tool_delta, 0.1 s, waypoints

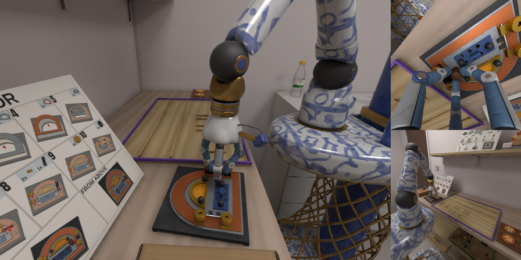R 59 296 404, -2 100 0, -95 -2 -30, 21, tips 0 -19 146, 16 9 147, -16 9 146. Base. Camera 348, 0 42 91, 100 -1 0

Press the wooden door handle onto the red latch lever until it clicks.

R499502488501500502501t500500500i500500500m500500500 B500499500
